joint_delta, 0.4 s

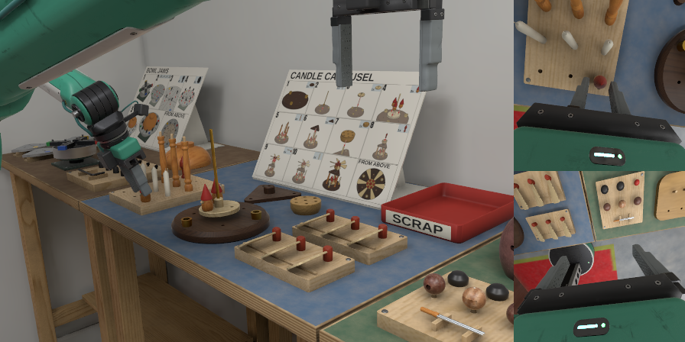R joints 141 71 -124 104 -72 100 -150, 498 -455 304, 0 0 -100, 0 -100 0, 110. L joints 98 49 -115 132 -122 72 -89, 487 192 53, 37 0 -93, 0 -100 0, 34. Torso joints 652. Base. Camera -11 -865 362, 59 77 -24, 78 -62 -6

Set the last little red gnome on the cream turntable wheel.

L483494493486479492501500 B500500500
